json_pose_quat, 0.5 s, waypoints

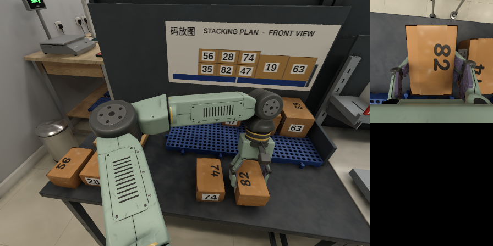R 562 -207 878, -26 3 -97, 9 100 0, 82. Base. Head -1 38. Camera 243 -2 1352, 79 -2 -61, -2 -100 0
{"arm": {"position": [0.562, -0.207, 0.878], "rotation": [0.130, -0.046, -0.990, -0.007], "gripper": 0.082}, "base": [0.000, 0.000, 0.000], "head": [-0.025, 0.660]}

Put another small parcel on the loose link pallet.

{"arm": {"position": [0.605, -0.198, 0.966], "rotation": [0.127, 0.138, -0.982, 0.019], "gripper": 0.080}, "head": [-0.028, 0.660]}
